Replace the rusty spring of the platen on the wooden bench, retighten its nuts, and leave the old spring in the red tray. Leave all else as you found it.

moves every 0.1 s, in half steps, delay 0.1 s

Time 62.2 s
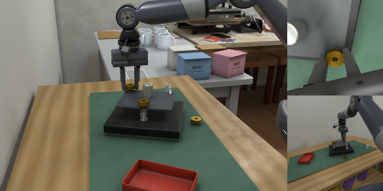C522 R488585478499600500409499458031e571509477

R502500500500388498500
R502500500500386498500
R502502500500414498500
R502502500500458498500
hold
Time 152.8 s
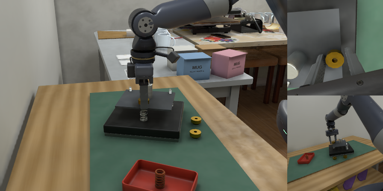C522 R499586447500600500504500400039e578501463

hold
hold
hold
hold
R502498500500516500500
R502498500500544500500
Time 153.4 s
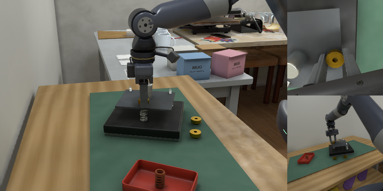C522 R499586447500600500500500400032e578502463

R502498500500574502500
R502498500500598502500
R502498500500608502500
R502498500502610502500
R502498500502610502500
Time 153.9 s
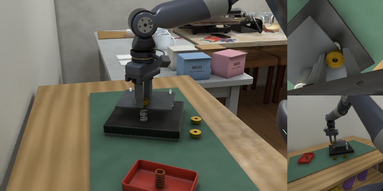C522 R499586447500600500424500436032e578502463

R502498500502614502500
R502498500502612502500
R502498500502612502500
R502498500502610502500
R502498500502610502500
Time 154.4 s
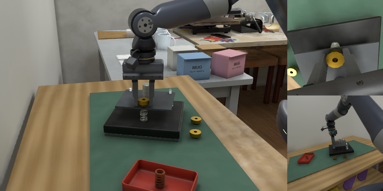C522 R499586447500600500406500534032e578502463

R502498500502612502500
R502498500502612502500
R502498500502614502500
R502498500502614502500
R502498500504612502500
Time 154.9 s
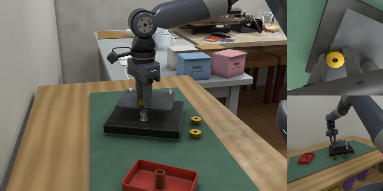C522 R499586447500600499473501596032e578502463

R502496500504610500500
R502496500504610500500
R502496500504610500500
R502496500504612500500
R502496500504612500500
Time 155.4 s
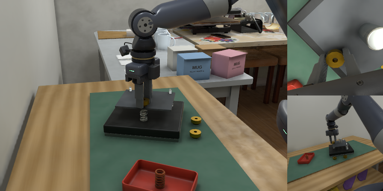C522 R499586447500600499577501564032e578501463

R502496500504612500500
R502496500502612500500
R502496500502612500500
R502496500502612500500
R502496500500610500500
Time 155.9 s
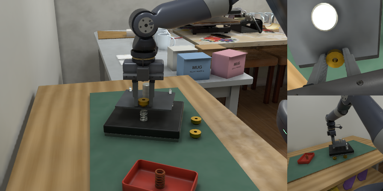C522 R499586447499600500597500475032e578501463

R502496500500610500500
R502496500502602500500
R502496500500588500500
R502496500500558500500
hold
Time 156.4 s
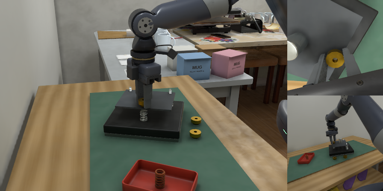C522 R499586447500600500540500408032e578502463

R502496500500506500500
hold
hold
R502496500500498500510
R502496500500498500508
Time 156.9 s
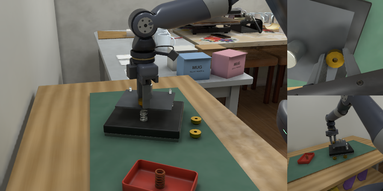C522 R499586447500600500534500406033e578502463

hold
hold
R504498502500484500500
R504498502500456500500
R502498502500428500500
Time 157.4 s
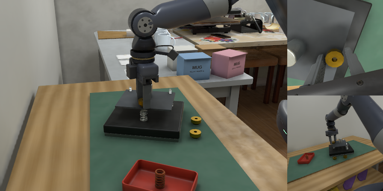C522 R499586447500600500543500410040e578502463

R502498502500406500500
R502498500500392500500
R504498500500390500500
R504498502498390498500
R502498502498388498500
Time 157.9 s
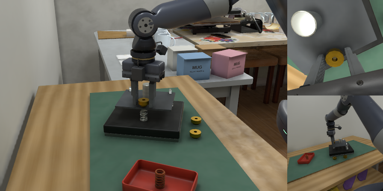C522 R500586447500600500598500480040e578501463

R502498502500388500500
R502498500500388500500
R504498500500388500500
R502498502498388498500
R502496502498390498500
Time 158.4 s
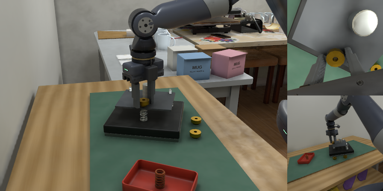C522 R500586447500600500566500575040e578502463

R502498502500390500500
R504498502500388500500
R504498502500388500500
R502498502498388500500
R502498500500388498500
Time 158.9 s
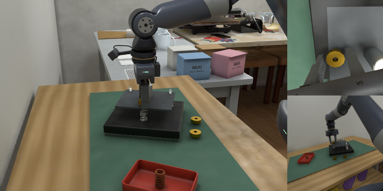C522 R499586447500600500468500595040e578501463

R502498500500388498500
R502498500500388500500
R502498502498390500500
R504498502500388500500
R504498502500390500500
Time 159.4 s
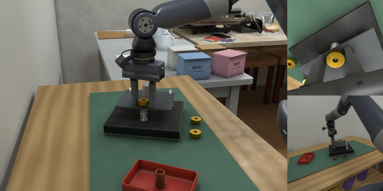C522 R499586447500600500402500520040e578501463

R502498500500388500500
R502498502500386498500
R502498502500388498500
R502498502498388500500
R502498500498390500500
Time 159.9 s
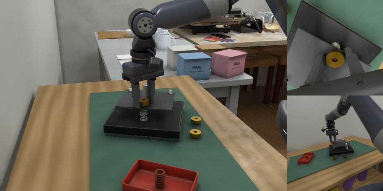C522 R499586447500600500434500425040e578502463

R504498502500398500500
R504498500500414500500
R502498500500442500500
R502498502500474500500
hold
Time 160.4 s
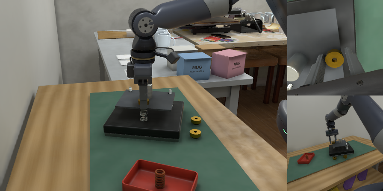C522 R499586447500600500503500400040e578502463

hold
hold
R502498500500500500460
hold
hold
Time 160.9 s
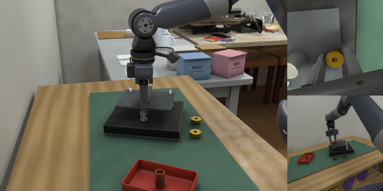C522 R499586447500600500504500400032e578502463

hold
R504498500498516500500
R504498500500544500500
R504498500500572502500
R504498500500596502500
